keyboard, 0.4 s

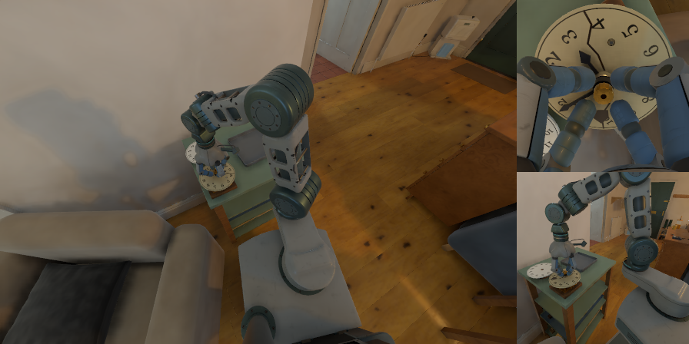R -173 606 417, -1 100 0, -78 0 -62, 28, tips 0 -23 157, 23 0 157, 0 24 157, -23 0 157. Base. Camera 711, 0 83 56, 100 0 0

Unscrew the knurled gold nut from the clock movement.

> e47 x1
